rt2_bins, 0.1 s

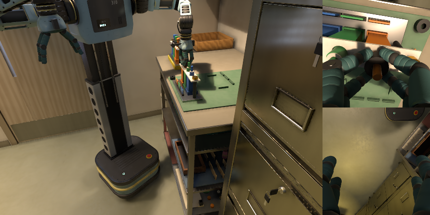R 303 -329 1209, 0 0 -100, 0 100 0, 112, tips 19 -66 131, 19 66 131, -19 66 131, -19 -66 131. L 359 305 1014, 0 0 -100, -89 45 0, 8, tips 20 12 129, 19 -12 129, -19 -12 129, -19 13 129. Base. Camera 1089 -548 1402, -64 56 -52, 68 73 -6

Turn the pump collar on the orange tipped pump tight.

0 128 128 128 128 128 128 0 128 128 128 128 128 128 128 128 128 128 128 128 128 128 128 128 128 127 255 128 128 128 128 128 128 128 128 128 128 128 128 128 128 128
